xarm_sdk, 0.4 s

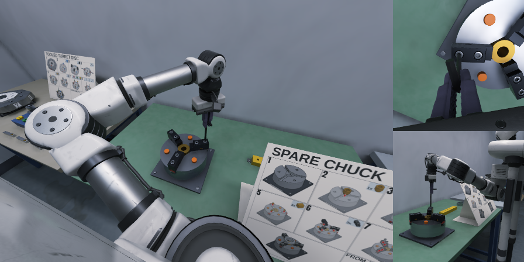R 640 133 264, 0 0 -100, -71 70 0, 8. Base. Camera 247 29 614, 67 25 -70, 35 -94 0
arm.set_servo_cartesian([639.7, 132.6, 264.4, 180.0, 0.0, -134.4])
arm.set_gripper_position(59)
base.move(0.0, 0.0, 0.0)

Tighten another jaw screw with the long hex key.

arm.set_servo_cartesian([642.8, 131.2, 262.5, 180.0, 0.0, -85.3])
arm.set_gripper_position(0)
